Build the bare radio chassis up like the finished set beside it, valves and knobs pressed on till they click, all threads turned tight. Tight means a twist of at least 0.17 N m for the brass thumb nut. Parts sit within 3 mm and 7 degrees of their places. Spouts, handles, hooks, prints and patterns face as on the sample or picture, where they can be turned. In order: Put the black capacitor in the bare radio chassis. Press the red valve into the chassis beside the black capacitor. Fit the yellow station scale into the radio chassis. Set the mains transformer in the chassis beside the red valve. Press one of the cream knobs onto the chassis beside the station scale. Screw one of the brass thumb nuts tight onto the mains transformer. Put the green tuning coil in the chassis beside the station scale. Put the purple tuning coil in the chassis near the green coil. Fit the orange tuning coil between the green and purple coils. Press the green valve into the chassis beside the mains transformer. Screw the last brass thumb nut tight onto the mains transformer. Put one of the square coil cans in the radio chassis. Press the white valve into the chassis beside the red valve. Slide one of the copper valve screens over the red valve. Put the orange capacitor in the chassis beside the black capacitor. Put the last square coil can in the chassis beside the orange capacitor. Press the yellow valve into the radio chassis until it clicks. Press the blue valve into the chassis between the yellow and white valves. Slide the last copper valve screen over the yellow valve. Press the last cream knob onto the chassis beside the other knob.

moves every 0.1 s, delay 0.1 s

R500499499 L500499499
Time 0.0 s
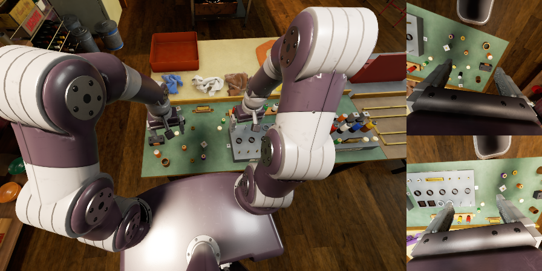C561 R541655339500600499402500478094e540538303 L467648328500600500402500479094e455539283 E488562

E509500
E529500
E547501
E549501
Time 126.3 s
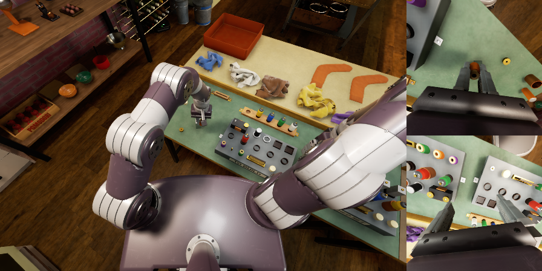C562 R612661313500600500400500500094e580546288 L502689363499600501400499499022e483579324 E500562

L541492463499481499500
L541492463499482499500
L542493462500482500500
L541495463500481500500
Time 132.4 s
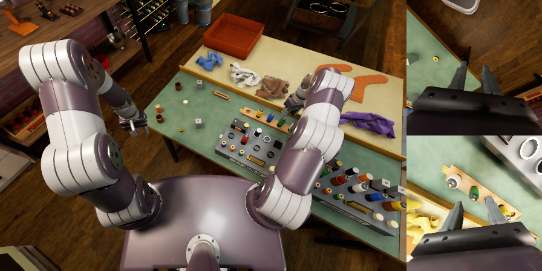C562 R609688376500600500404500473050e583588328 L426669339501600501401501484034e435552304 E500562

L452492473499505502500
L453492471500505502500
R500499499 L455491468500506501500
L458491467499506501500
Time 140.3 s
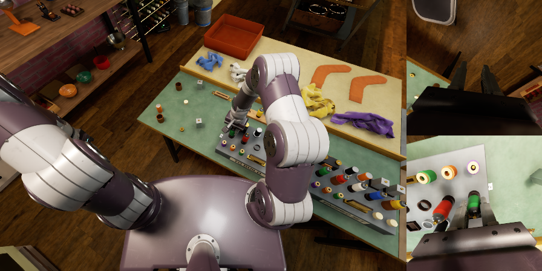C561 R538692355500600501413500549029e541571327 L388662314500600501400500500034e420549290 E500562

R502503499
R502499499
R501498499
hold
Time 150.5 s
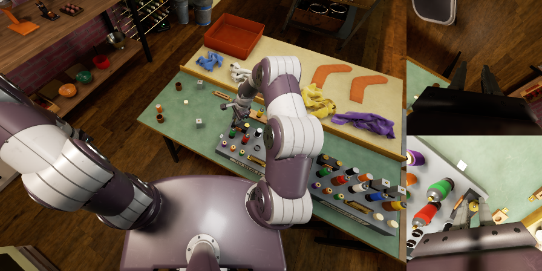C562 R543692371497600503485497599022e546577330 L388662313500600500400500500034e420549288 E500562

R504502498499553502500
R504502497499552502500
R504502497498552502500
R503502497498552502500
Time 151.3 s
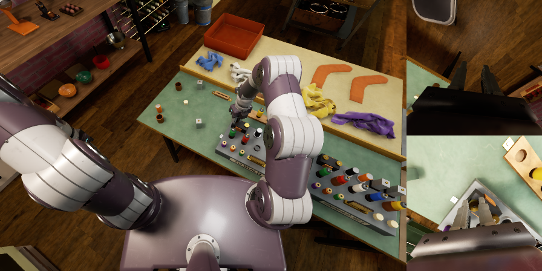C562 R543692371497600504596501528022e546577330 L388662313500600500400500500034e420549287 E500562

hold
hold
R503502496498501500512
hold
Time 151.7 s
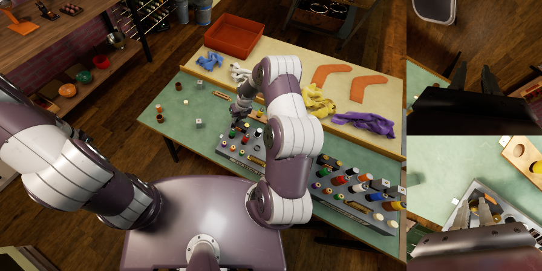C562 R544693370498600503597501526034e546577331 L388662313500600500400500500034e420549288 E500562

R501499499500500500500
R500499499
R500499499500487500500
R500499499501465499500
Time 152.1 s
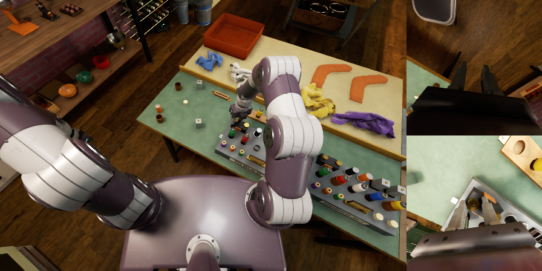C562 R543693370498600503594501534034e546577331 L388662313500600500400500500034e419549288 E500562

R501499499502451498500
R501499499502446498500
R501499499501446498500
R501499499501446498500
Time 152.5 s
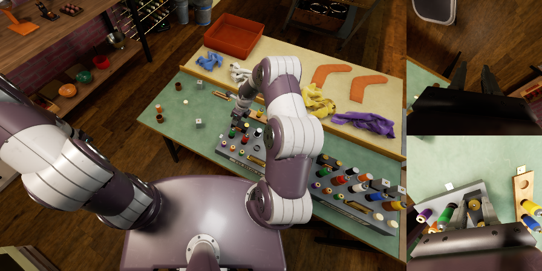C562 R543693370498600503543498590034e546577330 L388662313500600500400500500034e419549288 E500562

R500499499501445498500
R500499499501445498500
R501499499502445498500
R501499499502446498500
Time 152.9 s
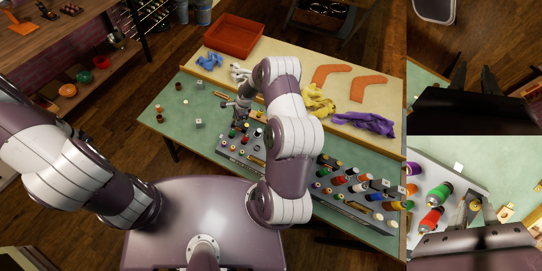C562 R543693370498600503462496592034e546577330 L388662313500600500400500500034e419549288 E500562

R501499499501446498500
R501498500501446498500
R501499499501446498500
R500499499501445498500
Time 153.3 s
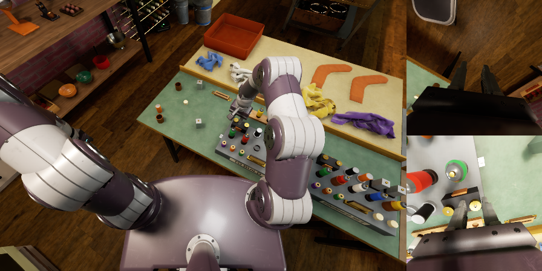C562 R543692370497600503406497535034e546577330 L388662313500600500400500500034e419549288 E500562

R500499499502445498500
R501499499502446498500
R501499499501446498500
R501499499501445498500e500498503 Le500501500
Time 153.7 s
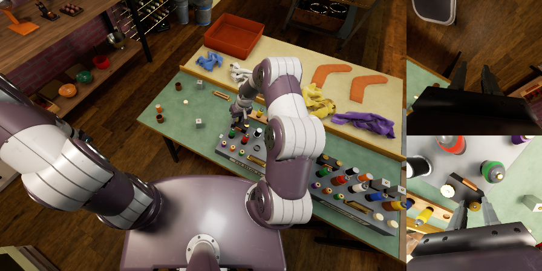C562 R543692370497600503411499454034e546577330 L388662313500600500400500500034e419549288 E500562

R501499499502445498500
R501499499502445498500
R500499499501446498500
R500499499501446498500
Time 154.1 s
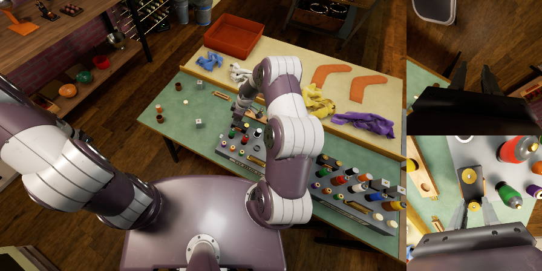C562 R543693370497600502474502403034e546577330 L388663313500600500400500500034e419549288 E500562

R501499499502445498500
R501499499502446498500
R501499499502445498500
R501499499502445498500
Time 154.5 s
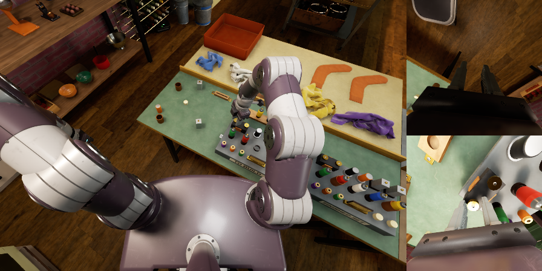C562 R543692370497600502555504416034e546577330 L388663313500600500400500500034e419549288 E500562

R501498499502446498500
R500498499502446498500
R500499499501458499500
R501499499500480499500
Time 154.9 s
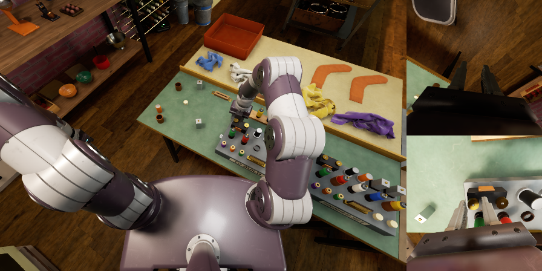C562 R543692370497600503597503477034e546577330 L388663313500600500400500500034e419549288 E500562

hold
hold
R501500499501500500466
hold
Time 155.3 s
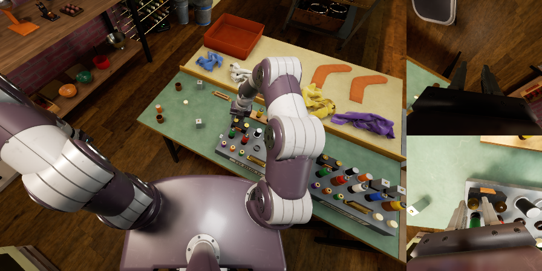C562 R543692370498600503598503481024e546577330 L388663313500600500400500500034e419549288 E500562

hold
R502499499
R502499499499513501500
R502500499499535502500
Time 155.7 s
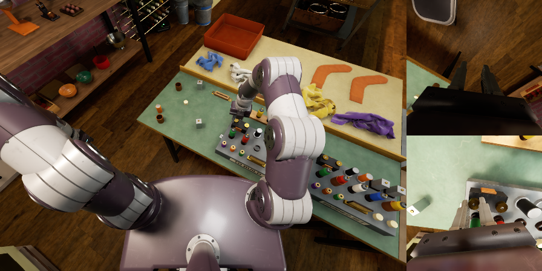C562 R543692370498600503596503474024e546577330 L388663313500600500400500500034e419549287 E500562

R502500499499550502500
R502500499499554503500
R503500498499555503500
R503500498499556503500
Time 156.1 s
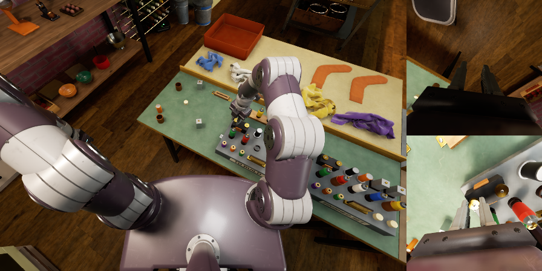C562 R543692370498600503550503413024e546577330 L388663313500600500400500500034e420549287 E500562

R503500498499556503500
R503500498499556502500
R503500498498555502500
R503500497498555502500
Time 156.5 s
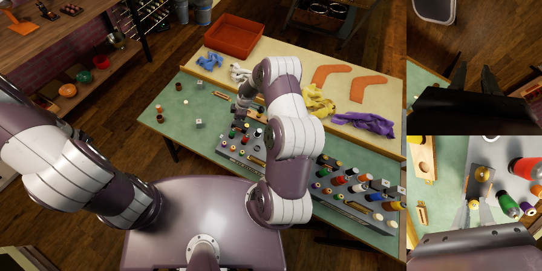C562 R543692371497600504469502405024e546577330 L388663313500600500400500500034e420549287 E500562

R503500497498555502500
R503500497497555502500
R503500497497556503500
R503499497498556503500
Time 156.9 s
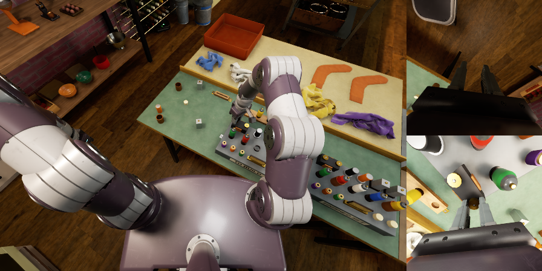C562 R543692371498600504409499459024e546577330 L388663313500600500400500500034e420549287 E500562

R502499497498555503500
R502499497497555503500
R502499497498555503500
R502499497498556503500
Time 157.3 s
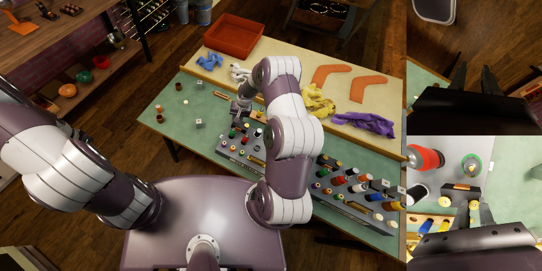C562 R543692370499600503408497539024e546577330 L388663313500600500400500500034e420549287 E500562

R502499497498556504500
R502499497499556504500
R502499497499555503500
R501499497499555503500
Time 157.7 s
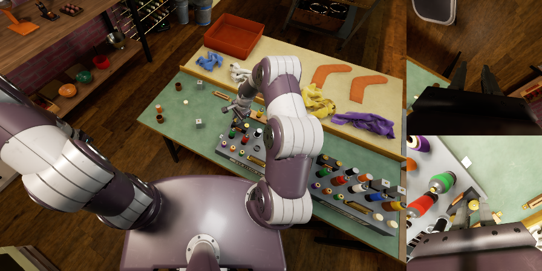C562 R543692370498600503467497594024e546577330 L388663313500600500400500500034e419549287 E500562

R501499497499556503500
R501499497499556502500
R501499497498555502500
R501499498498555503500
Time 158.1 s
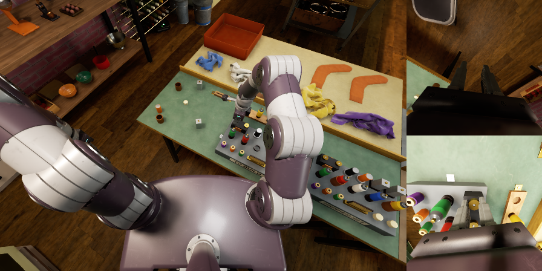C562 R543692370498600503548498588024e546577330 L388663313500600500400500500034e419549287 E500562

R502499498498556503500
R502499498498556502500
R502499498498543502500
R502499498499521501500
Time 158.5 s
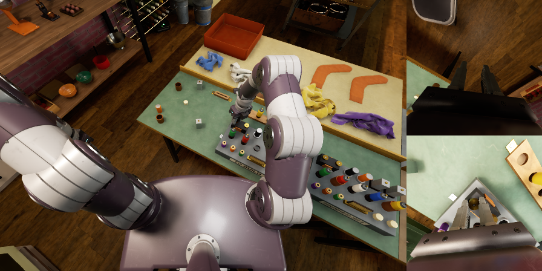C562 R543693370498600503595501531024e546577331 L388663313500600500400500500034e420549287 E500562

hold
hold
hold
R502499498499500500511
hold
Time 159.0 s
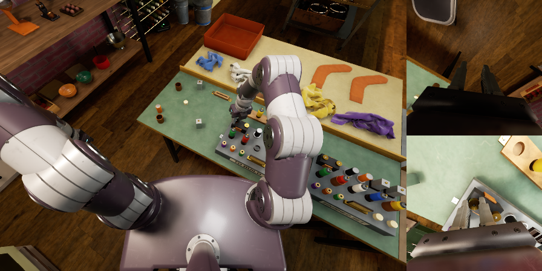C562 R543693370498600503597501526024e546577331 L388663313500600500400500500034e419549287 E500562

hold
hold
R500499500500488500500
R500499500501466499500
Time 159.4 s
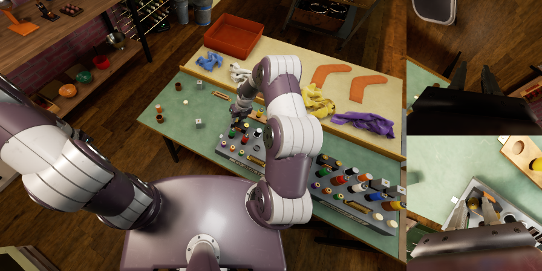C562 R543692370498600502596501528035e546577331 L388663313500600500400500500034e419549288 E500562

R500499499502451498500
R501499498502446498500
R501499499501445498500
R501499500501445498500
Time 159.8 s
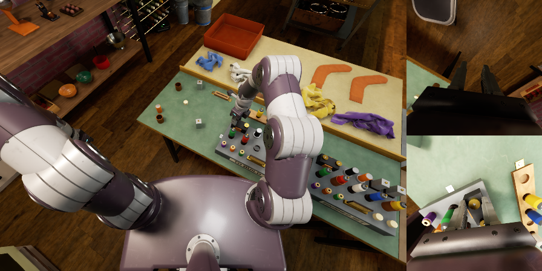C562 R543692370498600503553499585035e546577330 L388663313500600500400500500034e419549288 E500562

R501500499501445498500
R501500499502446499500
R500499499502446499500
R500499499501446498500
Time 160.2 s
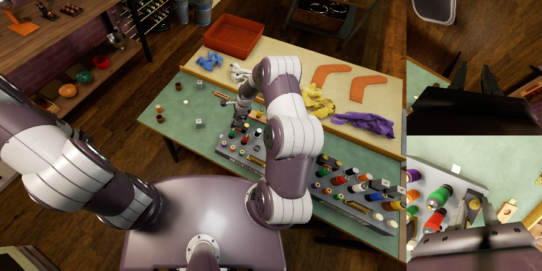C562 R543692370497600503472496596035e546577330 L388663313500600500400500500034e419549288 E500562

R501499499501445497500
R501500499502445498500
R501499499502445498500
R501499499501445498500
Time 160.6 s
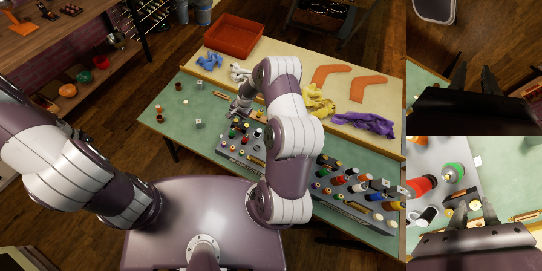C562 R543693370497600503410496544035e546577330 L388663313500600500400500500034e419549288 E500562

R500499499501446498500
R500499499502446498500
R501499499502445498500
R501499499501445498500
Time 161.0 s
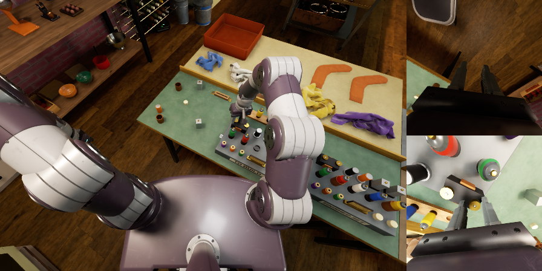C562 R543692370497600503407498463035e546577330 L388663313500600500400500500034e419549288 E500562

R501499499501446498500
R501500499502446498500
R501499499502445498500
R501499499502445498500
